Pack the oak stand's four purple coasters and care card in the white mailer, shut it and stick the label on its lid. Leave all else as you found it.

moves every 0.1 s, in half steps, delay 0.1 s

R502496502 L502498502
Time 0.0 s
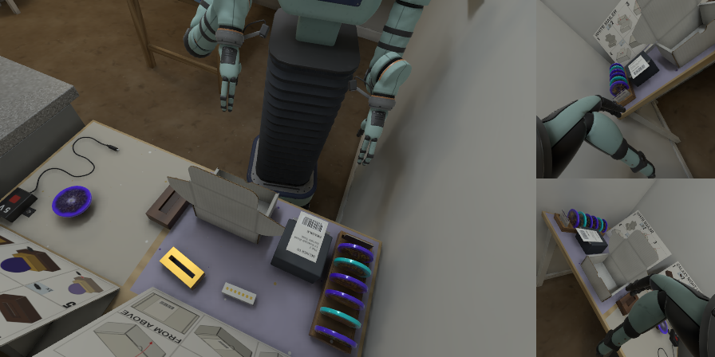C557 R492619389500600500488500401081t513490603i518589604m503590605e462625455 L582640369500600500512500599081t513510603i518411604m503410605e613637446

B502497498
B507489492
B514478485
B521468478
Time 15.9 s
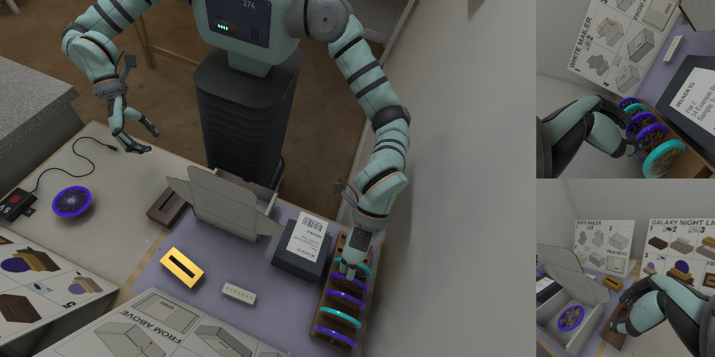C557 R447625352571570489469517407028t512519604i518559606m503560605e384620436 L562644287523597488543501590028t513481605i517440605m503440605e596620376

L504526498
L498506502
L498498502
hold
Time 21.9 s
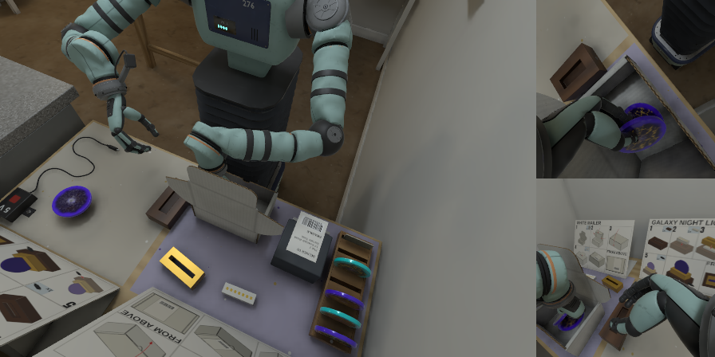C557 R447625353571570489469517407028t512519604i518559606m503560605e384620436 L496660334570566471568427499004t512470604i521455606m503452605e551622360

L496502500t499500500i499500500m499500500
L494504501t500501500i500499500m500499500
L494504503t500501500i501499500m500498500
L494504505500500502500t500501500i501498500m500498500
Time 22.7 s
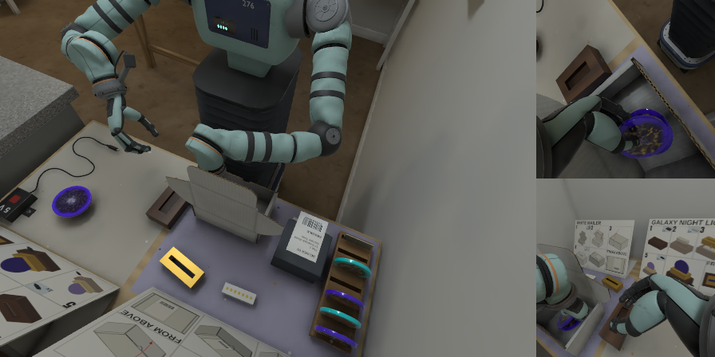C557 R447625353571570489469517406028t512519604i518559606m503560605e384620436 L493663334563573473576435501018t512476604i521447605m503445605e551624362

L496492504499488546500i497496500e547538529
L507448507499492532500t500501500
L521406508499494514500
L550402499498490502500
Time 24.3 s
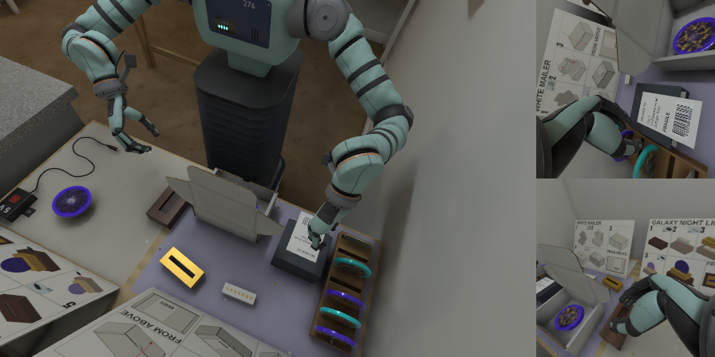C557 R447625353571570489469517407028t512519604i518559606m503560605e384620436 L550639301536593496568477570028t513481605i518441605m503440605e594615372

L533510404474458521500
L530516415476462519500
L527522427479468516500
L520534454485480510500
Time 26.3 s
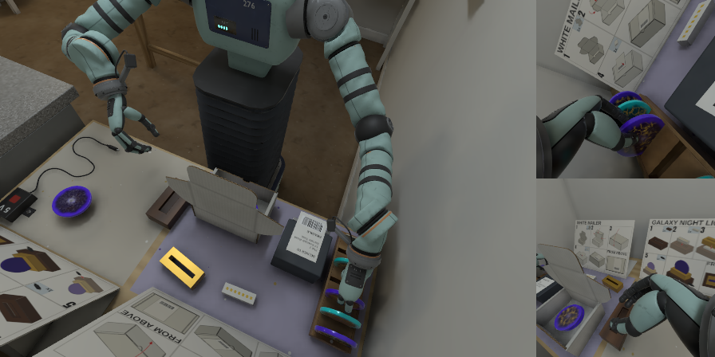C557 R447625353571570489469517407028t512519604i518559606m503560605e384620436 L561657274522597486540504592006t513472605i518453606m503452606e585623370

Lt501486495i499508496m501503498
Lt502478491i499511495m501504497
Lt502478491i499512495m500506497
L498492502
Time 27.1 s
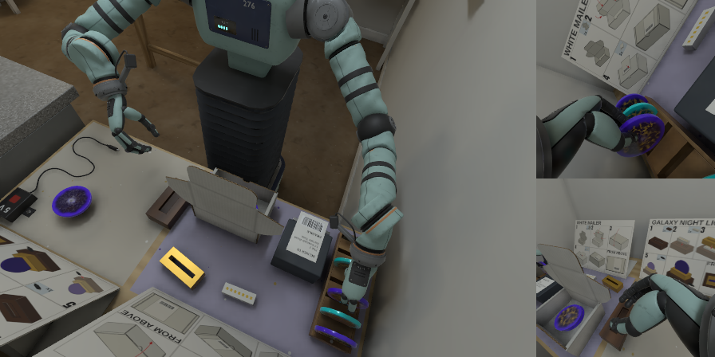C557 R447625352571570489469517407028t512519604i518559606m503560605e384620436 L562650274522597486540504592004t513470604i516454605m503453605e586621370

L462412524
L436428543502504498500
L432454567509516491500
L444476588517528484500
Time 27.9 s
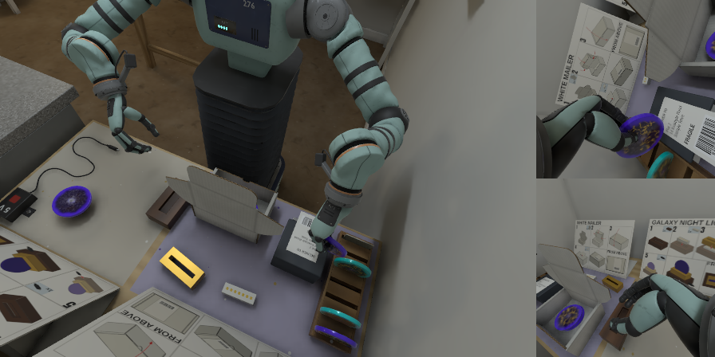C557 R447625353571570489469517406028t512519604i518559606m503560605e384620436 L546633301536593493565481574004t513470604i516453605m503453605e591616370

L462508586525546473500
L446510580523546474500
L423512572521544472500
L404516564517544472500e429490455
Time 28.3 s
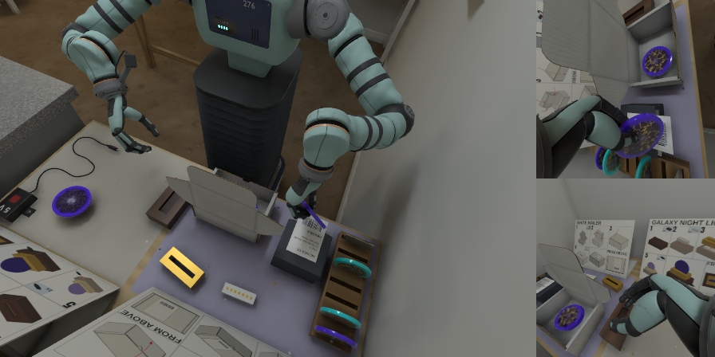C557 R447625353571570489469517407028t512519604i518559606m503560605e384620436 L537635319552585492579456543004t513469604i516453605m503453605e592612368

L393518551513542473500e407498453
L386518542510538475500e393496454
L383518538508536475500e384496461
L389516535506534477500
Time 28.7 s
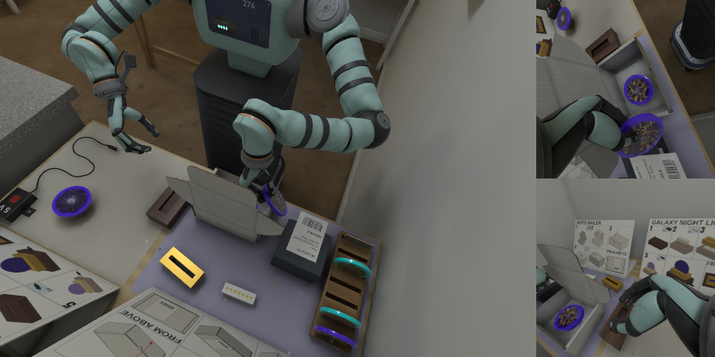C557 R447625352571570489469517407028t512519604i518559606m503560605e384620436 L514639329565574481576437515004t513469604i516453605m503453605e573610358

L412512529504528483500e408486481
L440508520503520490500e435484490
L469502511502510496500e464494498
hold
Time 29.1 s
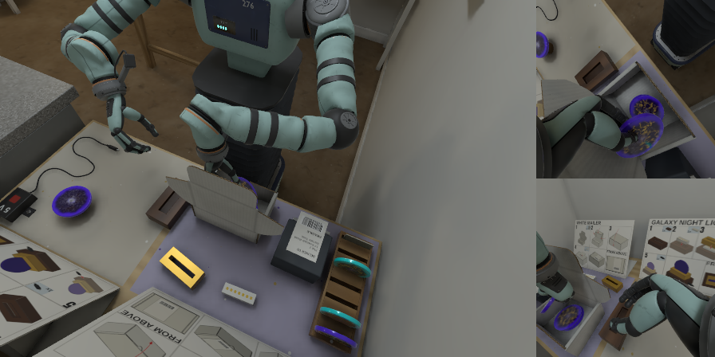C557 R447625353571570489469517406028t512519604i518559606m503560605e384620436 L496642333570565471568427499003t513469604i516453605m503453605e553606354

L502498504
hold
L502500502
L502520502
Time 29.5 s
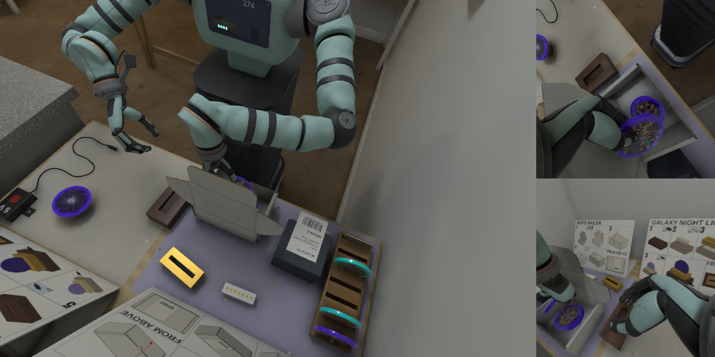C557 R447625353571570489469517407028t512519604i518559606m503560605e384620436 L496642334569566471569427499003t513469604i516453605m503453605e552606354

L504542502
L504550500
L506548499500500500500e496546519
L504538502
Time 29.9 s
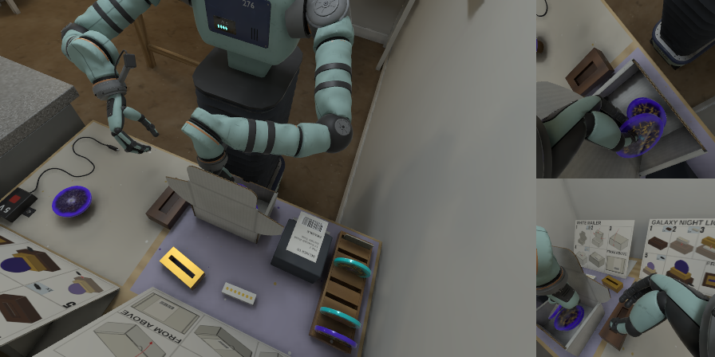C557 R447625353571570489469517407028t512519604i518559606m503560605e384620436 L497652333569566471569427499003t513469604i516453605m503453605e552613356

L502524502
L500518502
L500516502
hold
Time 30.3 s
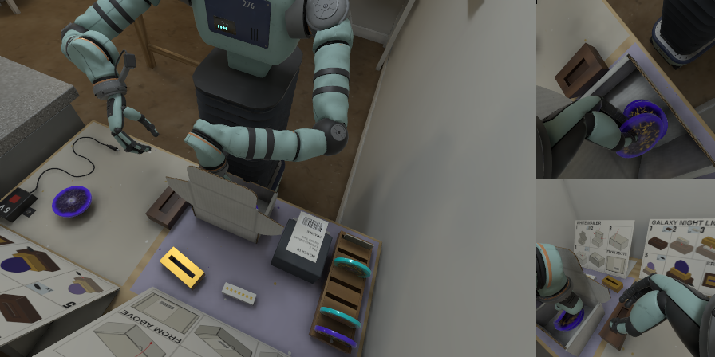C557 R447625353571570489469517407028t512519604i518559606m503560605e384620436 L497658333569566471569427499003t513469604i516453605m503453605e552619359

L502500502
hold
hold
L498498502t501485495i501511496m500505498
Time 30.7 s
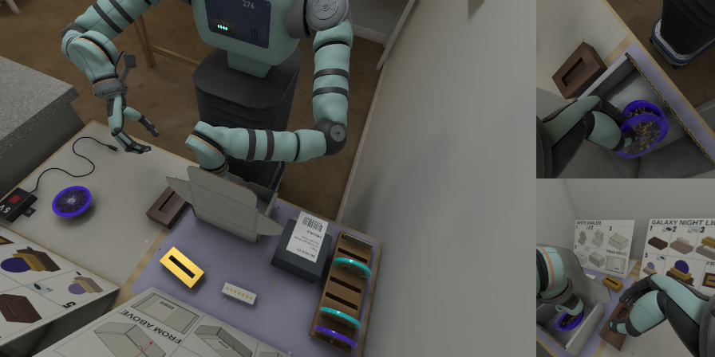C557 R447625353571570489469517407028t512519604i518559606m503560605e384620436 L497659333569566471569427499003t513469604i516453605m503453605e552620359

L494502503t500495499i501504499m500502500
L494504503t500501500i500499500m500499500
L494504503t500501500
L494504503500500502500t500501499i499498499m500498499
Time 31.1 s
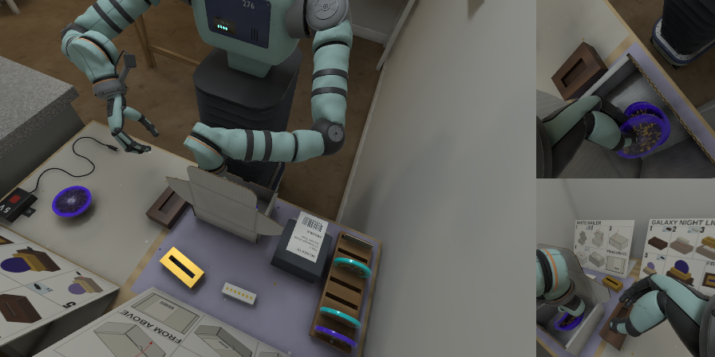C557 R447625353571570489469517407028t512519604i518559606m503560605e384620436 L496660333569566471569427499007t512471605i517452606m503452606e551620359

L494504503499498508500t500502500i499498500m500498500
L494504503498494524500t500505500i499493500m500494500
L494500503498490538500t500510500i500489500m500489500
L496490504498488544500t500508500i501491500m501490499
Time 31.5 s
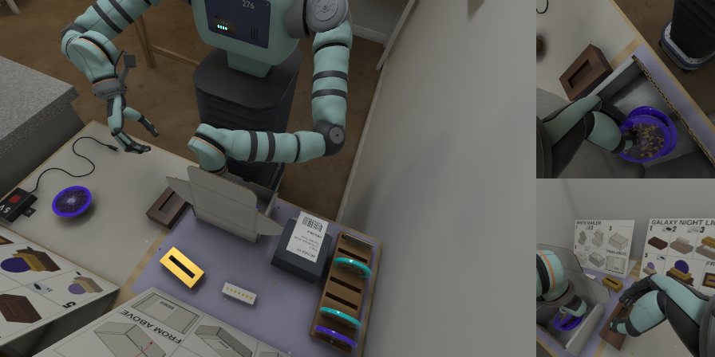C557 R447625353571570489469517406028t512519604i518559606m503560605e384620436 L494662333561574473577436501014t512474604i516448605m503447606e553623361

L503474506498488544500m501492499e549528523
L515436507499490528500i501498500
L535402505499492510500m500499500
L568414493500486500500i501500500m500502500
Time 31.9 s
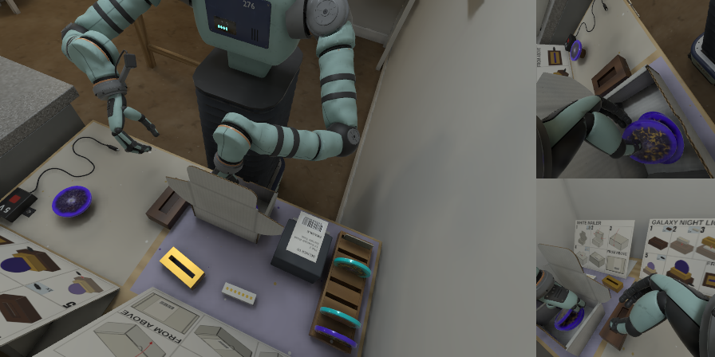C557 R447625353571570489469517406028t512519604i518559606m503560605e384620436 L495653334542587476590458509029t512481604i517440605m504438605e563626364

L598442478502478498500
L617462468502472498500e584464512
L623472462502470498500e581472522
L620480456500468498500e573474527
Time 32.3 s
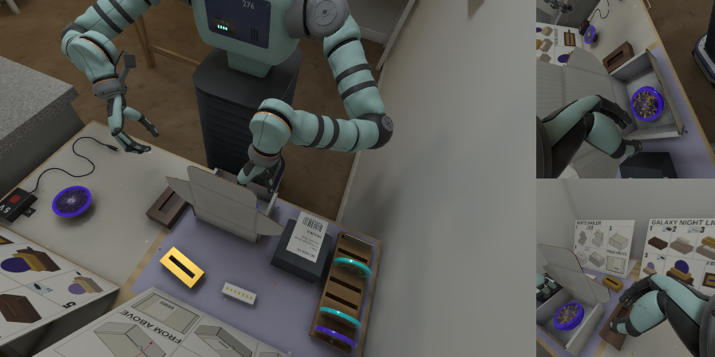C557 R447625353571570489469517406028t512519604i518559606m503560605e384620436 L516641329546587484588459524029t512481604i518440605m504440605e579616363

L613482446498466500500e559478526
L597484428494462505500e538490520
L581490407489460509500e513502511
L559496392485460514500e488512497
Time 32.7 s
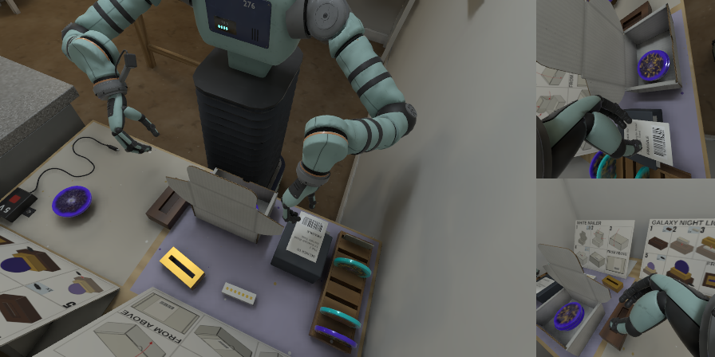C557 R447625353571570489469517407028t512519604i518559606m503560605e384620436 L539638315545589494579462548029t512481604i518440605m504440605e593611369

L539502384481460516500e467518487
L524506379478462518500
L516506378476462519500
L512506378474462519500
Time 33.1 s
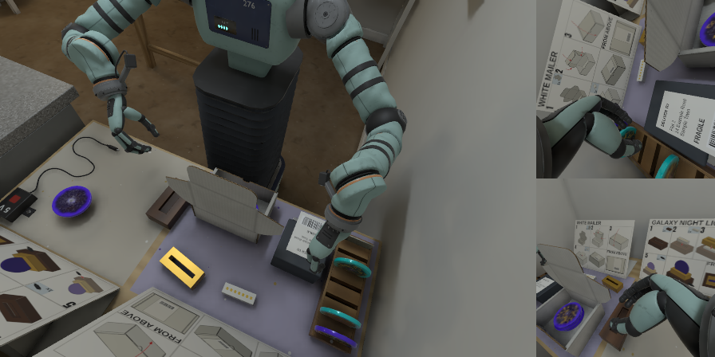C557 R447625352571570489469517407028t512519604i518559606m503560605e384620436 L547640289534594495565480573029t512481604i518440605m504440605e588614366

L512508382474464519500
L511512392476468517500
L511520406479472514500
L510532443487482507500
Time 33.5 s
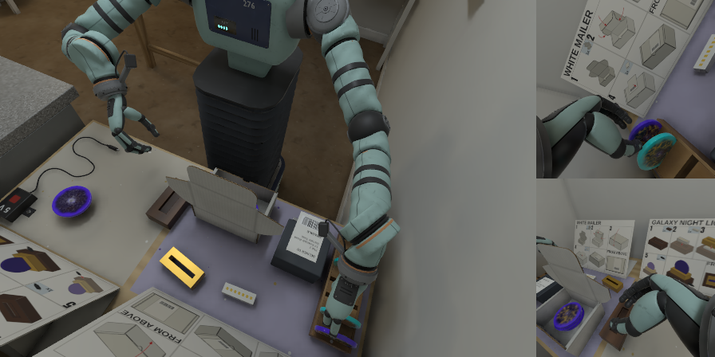C557 R447625352571570489469517407028t512519604i518559606m503560605e384620436 L550643263523597488545500589029t512481604i518440605m504440605e574611359

L508540477
L503526494
L500506502496500500500
hold
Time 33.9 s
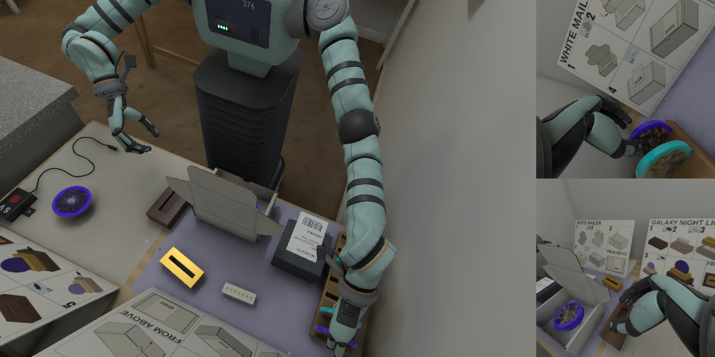C557 R447625353571570489469517407028t512519604i518559606m503560605e384620436 L552650257521597486540505592029t512481604i518440605m504440605e566609356

hold
hold
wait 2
L496494504
hold
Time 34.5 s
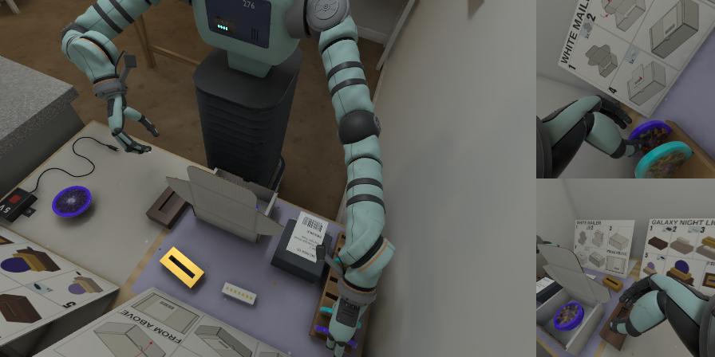C557 R447625353571570489469517407028t512519604i518559606m503560605e384620436 L552650257521597485540506592029t512481604i518440605m504440605e567609356

L498496504
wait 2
L502510502t500495500i500506500m500504500
L506524499
L508528499i500506500m500504500
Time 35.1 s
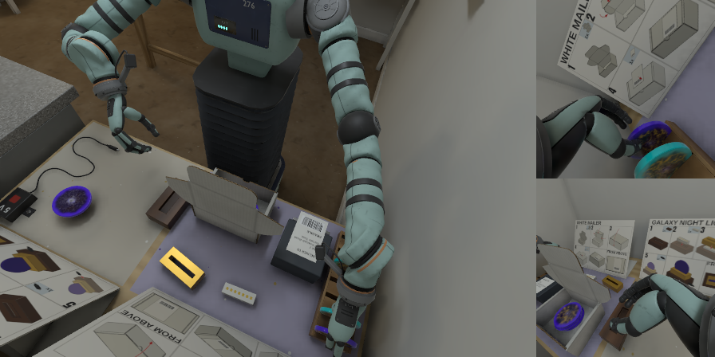C557 R447625353571570489469517407028t512519604i518559606m503560605e384620436 L552651257521597485540506592027t512481604i518441606m504441605e566609356

L506526501t500496500i500506500m500504500
L502514502t500496500i500506500m500504500
L500502504t500496500i500506500m500504500
Lt500496500i500506499m500504500
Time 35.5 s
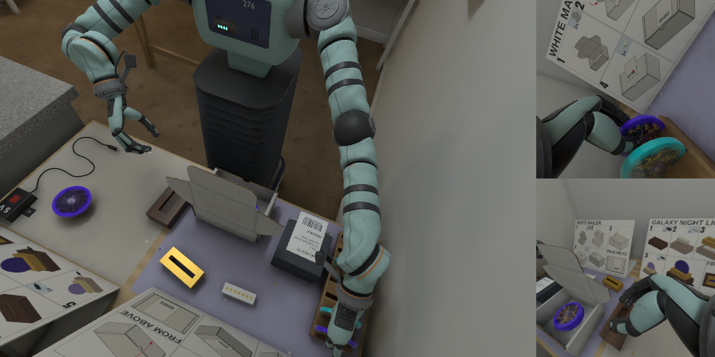C557 R447625352571570489469517407028t512519604i518559606m503560605e384620436 L553657256521597485540505592015t512475604i518449606m504446605e563609356

Lt500496500i500506499m499504500
Lt500496500i500505500m499504500
Lt500501500i499500500m500504500
Li500500499m500504500
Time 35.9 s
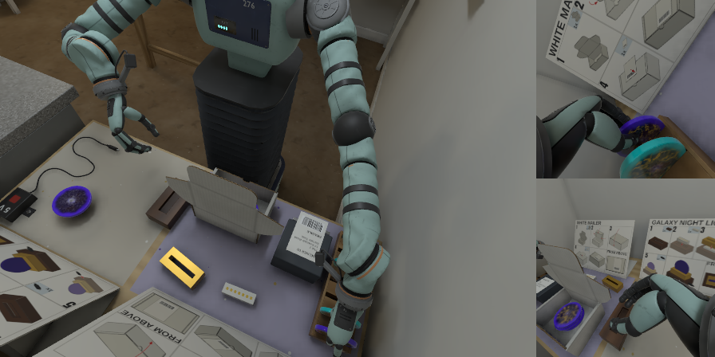C557 R447625353571570489469517407028t512519604i518559606m503560605e384620436 L553657256521597485540506592007t512472605i518454606m503451605e563609356

Lm500505500
Lm500505500
L500492504t501494499i500503500m500500499
L500472504t502486496i499507498m500501499
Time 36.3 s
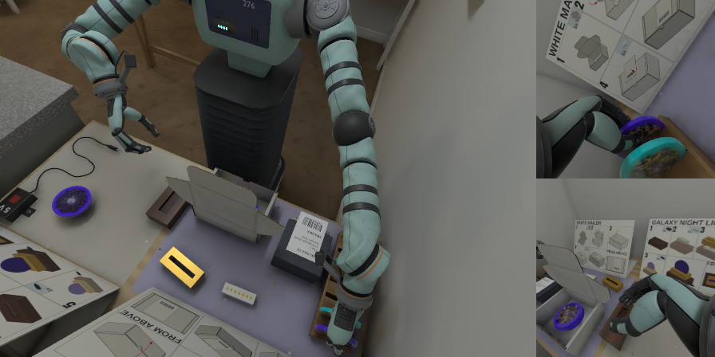C557 R447625353571570489469517407028t512519604i518559606m503560605e384620436 L553657256521597485540506592007t512474605i518454605m503455606e563609356

L498448504t502479492i499512495m501504497
L499420506t502479492i499513494m501507497
L489402511i498514494m501508496
L459410530502502500500i497513494
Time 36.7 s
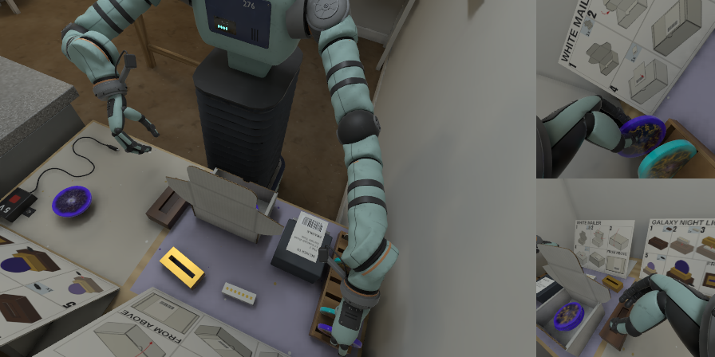C557 R447625352571570489469517407028t512519604i518559606m503560605e384620436 L553647256521597485540506592004t513471604i519455605m504454605e566607356

L431432555504504498500
L440458584509514491500i502514494m500506497
L465480608517528484500
L488494622522536482500e555522529
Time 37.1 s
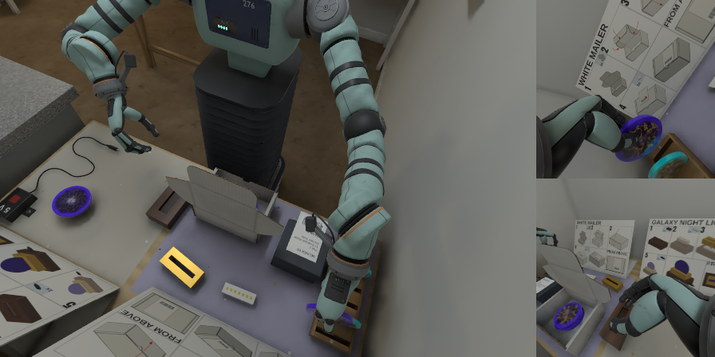C557 R447625352571570489469517407028t512519604i518559606m503560605e384620436 L542633267524596486544502590003t512471604i516455605m504455605e571610358

L503500626524540480500t502479492i497511495
L507502626526542477500
L503502626528542477500
L486506624527542473500
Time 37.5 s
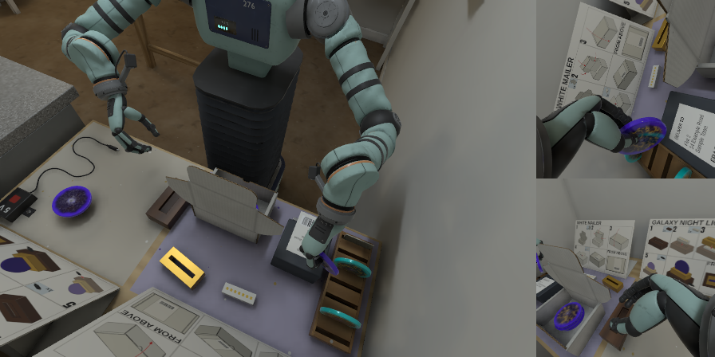C557 R447625353571570489469517406028t512519604i518559606m503560605e384620436 L542633294536593491567481572004t512471604i519456605m504454605e585614365

L466508618527544471500
L438512603523546472500
L414516585521546470500
L394518565517542470500e415492452
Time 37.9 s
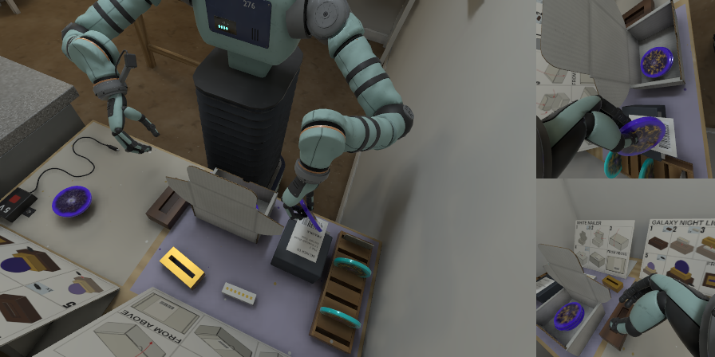C557 R447625353571570489469517407028t512519604i518559606m503560605e384620436 L535635319552585491579455542004t512471604i518456605m504454605e589610366

L384518548511540473500e391500453
L379520540510538475500e379498460
L383518536508536475500t504480492i499512494m500508496e377498472
L404512530504530481500e398494482
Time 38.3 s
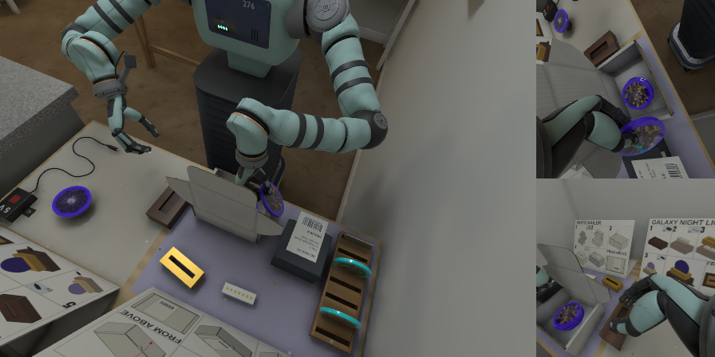C557 R447625352571570489469517407028t512519604i518559606m503560605e384620436 L511640329566573481575435513004t512471604i518456605m504454605e568609356

L434508525503522488500e431484489
L467504513e463488494
hold
hold
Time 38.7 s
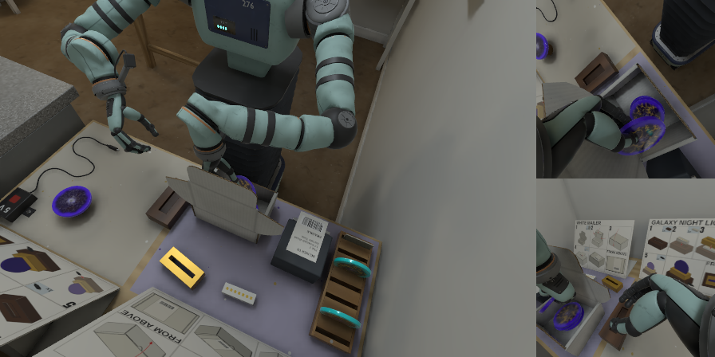C557 R447625353571570489469517406028t512519604i518559606m503560605e384620436 L496642334570565471568427499004t512471604i519456605m504454605e552606353

hold
hold
L500496504500502500500
L500512502
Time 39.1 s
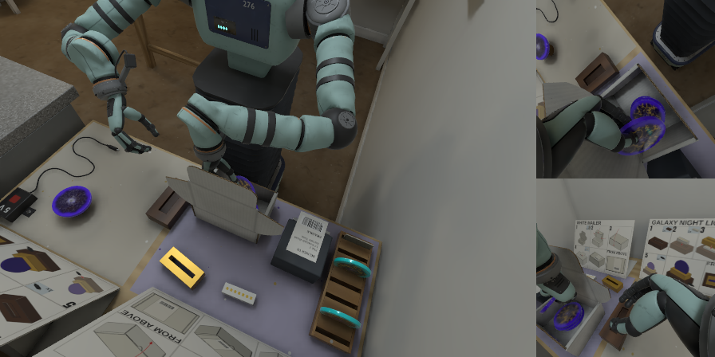C557 R447625353571570489469517407028t512519604i518559606m503560605e384620436 L496642334569566471569427499004t512471604i519456605m504454605e552606353

L504542502500500500500
L504554502
L504544500
L502532502
